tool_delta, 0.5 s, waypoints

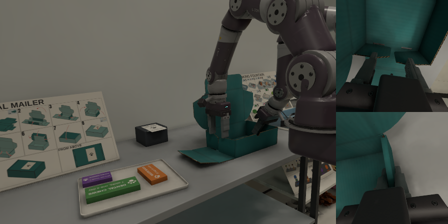R 382 317 992, -29 84 46, 87 3 49, 15. L 180 269 860, 1 100 -1, 48 -1 -88, 63. Base. Camera 1153, -1 20 98, 100 7 0

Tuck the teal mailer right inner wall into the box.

R498502504497499498485 L500501505499500500501 B500500500
